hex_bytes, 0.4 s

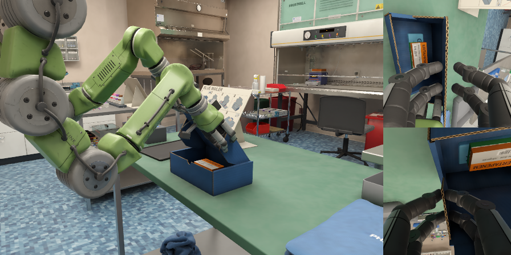R 99 232 841, 54 76 36, -49 -7 87, 0, tips 19 -11 146, 18 3 145, -18 8 146, -18 -6 145. L -5 129 932, 55 75 38, 61 -67 42, 15, tips 18 16 146, 18 -14 146, -18 -14 145, -18 15 145. Base. Camera 383, 0 21 98, 100 1 0

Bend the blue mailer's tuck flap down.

800800800800800800FF6800800800800800800800800800800800800812805841800800800F0E8007F88188007E38218007E781E800816820800800800
